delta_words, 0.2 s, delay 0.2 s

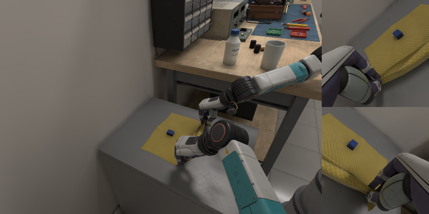R 160 533 577, -6 100 0, -85 -6 53, 0, tips 15 39 123, 21 53 121, 4 49 124, -12 48 120, -28 50 106. L 66 534 398, -3 100 6, 85 6 -52, 0, tips 17 -49 117, 19 -61 122, 4 -54 121, -13 -53 120, -28 -55 107. Camera 577, -3 61 79, 100 5 0

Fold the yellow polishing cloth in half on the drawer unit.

R left 1 up 1t505536479i498482493m501489494r500499500l500500500 L left 1 up 2 tipaway 0t502481488i501521493m501505498r500500500l500500500
